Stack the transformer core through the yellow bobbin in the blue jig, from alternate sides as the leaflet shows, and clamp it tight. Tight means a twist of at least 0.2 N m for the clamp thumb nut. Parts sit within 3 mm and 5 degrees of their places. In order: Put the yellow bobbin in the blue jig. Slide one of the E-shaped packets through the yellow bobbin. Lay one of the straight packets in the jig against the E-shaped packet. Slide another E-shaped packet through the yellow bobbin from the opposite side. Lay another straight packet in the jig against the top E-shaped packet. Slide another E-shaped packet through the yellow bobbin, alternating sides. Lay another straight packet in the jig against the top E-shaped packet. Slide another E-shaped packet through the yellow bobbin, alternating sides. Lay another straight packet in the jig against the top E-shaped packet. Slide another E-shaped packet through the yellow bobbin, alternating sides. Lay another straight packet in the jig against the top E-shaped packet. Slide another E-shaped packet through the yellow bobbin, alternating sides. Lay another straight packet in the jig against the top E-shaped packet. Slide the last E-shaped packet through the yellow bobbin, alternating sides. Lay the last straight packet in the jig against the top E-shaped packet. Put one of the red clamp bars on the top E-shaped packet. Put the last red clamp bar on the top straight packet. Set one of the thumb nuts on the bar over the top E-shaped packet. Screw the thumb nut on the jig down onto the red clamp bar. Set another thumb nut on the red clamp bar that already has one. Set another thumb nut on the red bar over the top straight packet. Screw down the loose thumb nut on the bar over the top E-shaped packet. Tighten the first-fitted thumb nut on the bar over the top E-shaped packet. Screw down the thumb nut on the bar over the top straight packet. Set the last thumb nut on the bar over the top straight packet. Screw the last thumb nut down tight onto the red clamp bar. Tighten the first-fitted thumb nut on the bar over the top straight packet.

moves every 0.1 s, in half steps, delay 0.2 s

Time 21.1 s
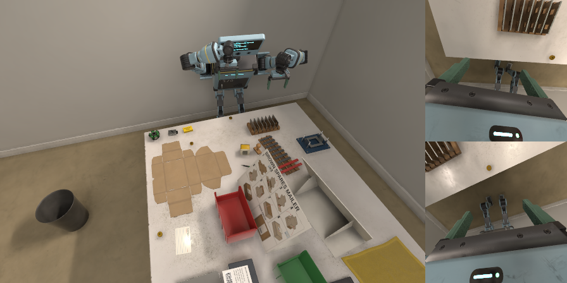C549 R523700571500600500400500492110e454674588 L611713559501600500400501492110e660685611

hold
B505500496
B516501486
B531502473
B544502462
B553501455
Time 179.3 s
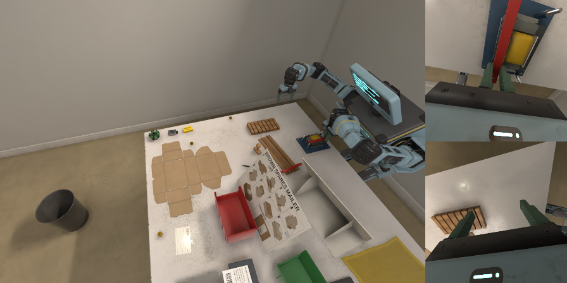C549 R631741560501600501597499525100e692706601 L682759474499600500476500597015e677696398

L500508500e502494504
L502510500e500498500
L502510500e498506500
L502512498e498508502
L502510500e498506500
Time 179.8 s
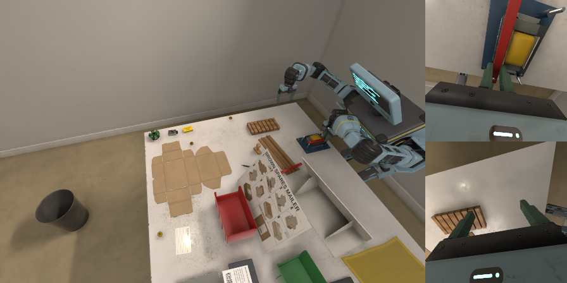C549 R631741560501600501597499525100e692706601 L682760474498600500476500597015e677696398

L502506500500500500510e500500502
L502502500500500500508
hold
hold
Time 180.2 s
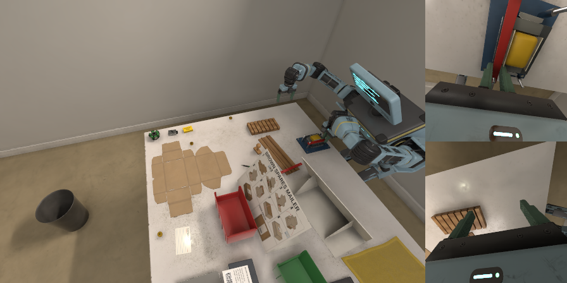C549 R631741560501600501597499525100e692706601 L682762474499600500476500597022e677697398

hold
L500494500
L500484500
L500466500
L498448498
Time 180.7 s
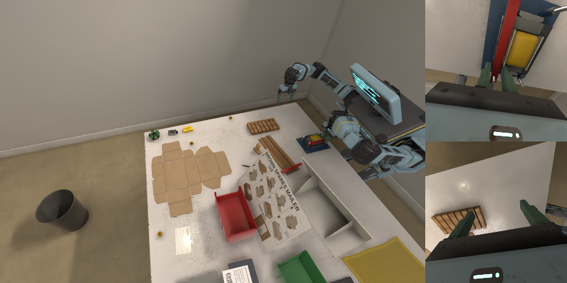C549 R631741560501600501597499525100e692706601 L682762474499600500476500597023e677697398

L492436496498498500500
L481434487
L459452474498496498500
L436476459498494498517
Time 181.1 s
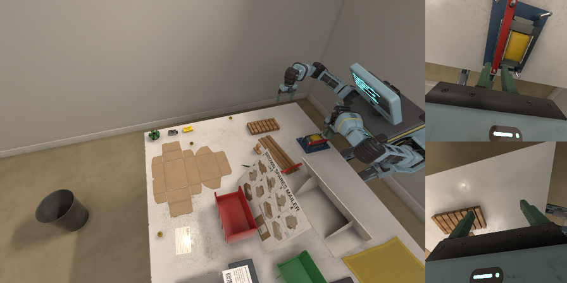C549 R631741560501600501597499525100e692706601 L682751473498600500476500597023e679692397

L417502443498494496500e504512458
L403518435500492498500
L398526428500492500500
L400530427498492500500
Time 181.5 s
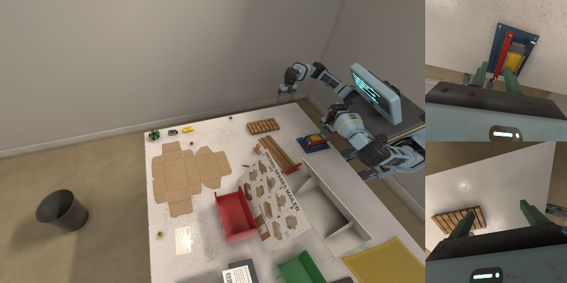C549 R631741560501600501597499525100e692706601 L669745465501600498472502596040e680692390

L400530425500492500500
L400530425500492500500e501528474
L404530425500492502500e501522482
L412530429502492504500e499524486
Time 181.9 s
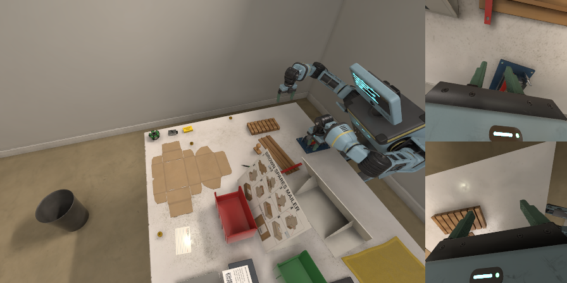C549 R631741560501600501597499525100e692706601 L647751449502600499466502594040e680700381

L427530440502494504500e499526488
L446524457502496504500e496520496
L469516476e496510500
L486510491
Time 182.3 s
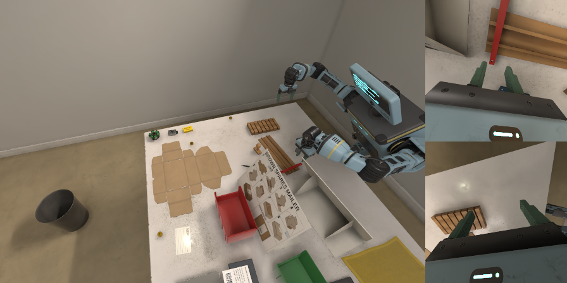C549 R631741560501600501597499525100e692706601 L629757434502600500461501592040e680705378

L496506498
hold
hold
hold
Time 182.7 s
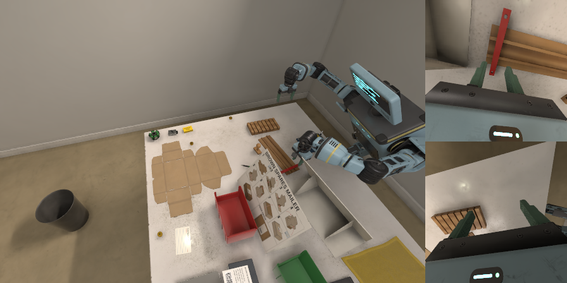C549 R631741560501600501597499525100e692706601 L623760430500600501460499592040e680707378

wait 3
L502504502
L506512502
L512524503
L514532503
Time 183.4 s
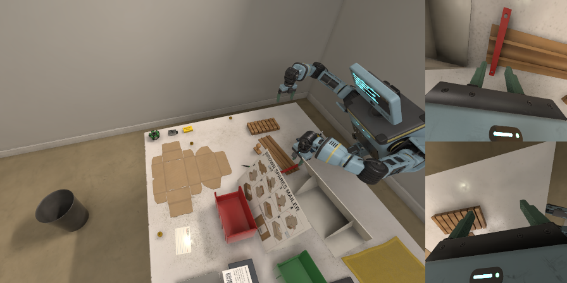C549 R631741560501600501597499525100e692706601 L624761430500600501460499592040e680707378

L516538505
L514538505500500500486
L510534505
L506524502
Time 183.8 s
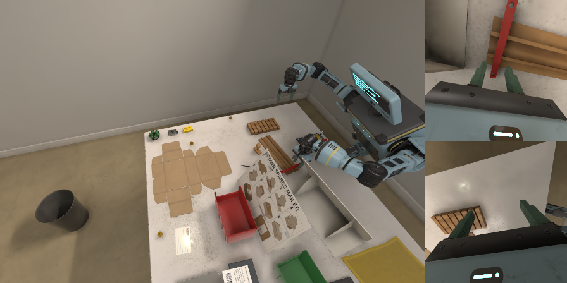C549 R631741560501600501597499525100e692706601 L627768431500600500460500592040e680710376

L502514500
L500508500500500500474
hold
hold
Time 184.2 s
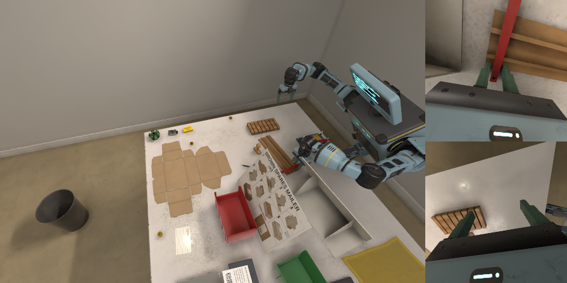C549 R631741560501600501597499525100e692706601 L628773431500600500460500592019e680713375

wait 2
L500496500
L500490500
L502474502e502478502
L506458506
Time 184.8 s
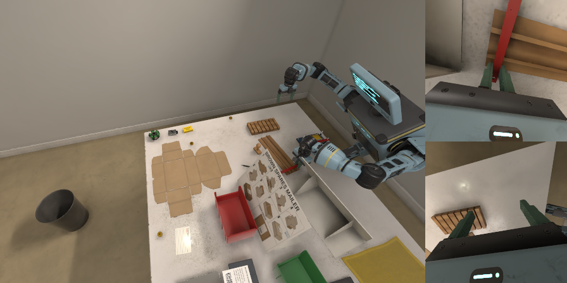C549 R631741560501600501597499525100e692706601 L628773431500600500460500592015e680713375

L519444523500502500500
L536440540498504498500
L553438561498506498500
L568444574498506498500
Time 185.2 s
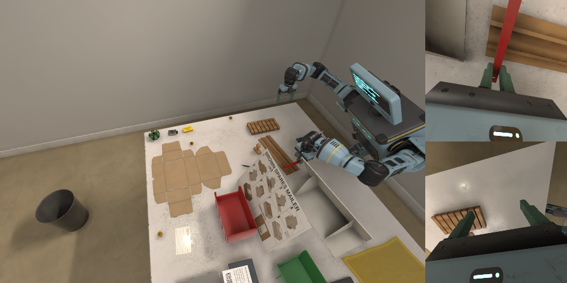C549 R631741560501600501597499525100e692706601 L630765433500600501461500592015e680708376

L576448582500508498500e496462538
L579454588500508498500e498458544
L581462592500508500500
L583472595500510502500
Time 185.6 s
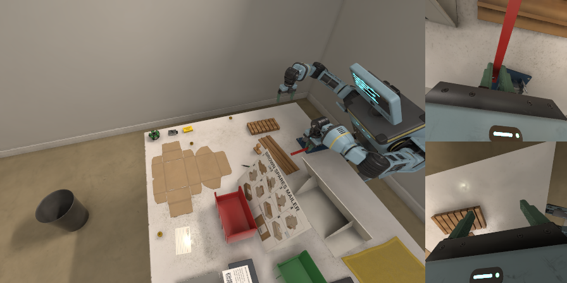C549 R631741560501600501597499525100e692706601 L646751451501600499466501594015e680700382

L581484596502510502500
L579494596502508502500
L575508590502506502500e498484576
L568520580502506500500
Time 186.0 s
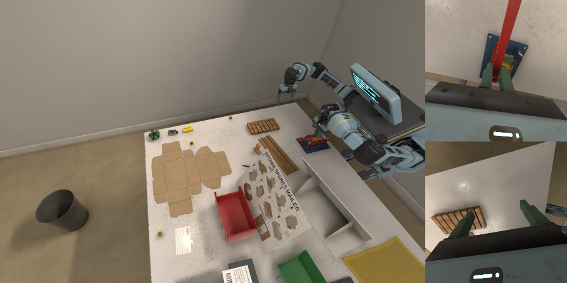C549 R631741560501600501597499525100e692706601 L664746472500600499472501596015e678694395

L553524561
L536524540500502500500
L517518521500502500500
L506512506
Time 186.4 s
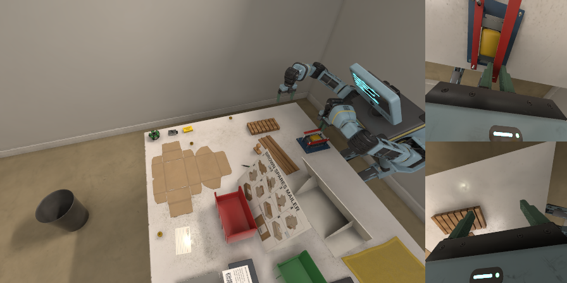C549 R631741560501600501597499525100e692706601 L677750488499600500476500597015e678693410

hold
hold
hold
hold
